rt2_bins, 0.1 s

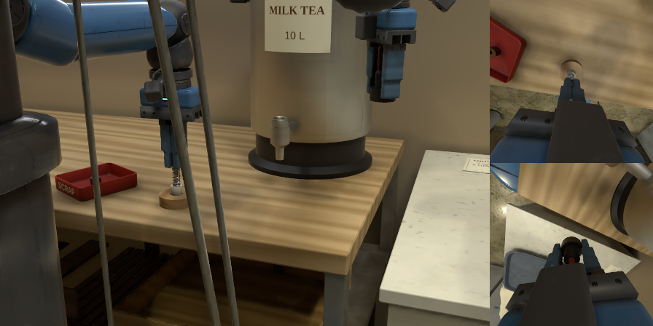R 577 -180 200, 0 0 -100, 82 58 0, 39. L 471 141 79, 0 0 -100, 0 -100 0, 6. Base. Camera -345 -303 357, 89 35 -30, 36 -93 -1

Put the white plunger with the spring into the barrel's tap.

0 128 128 128 128 128 128 177 128 128 137 128 128 128 255 128 128 128
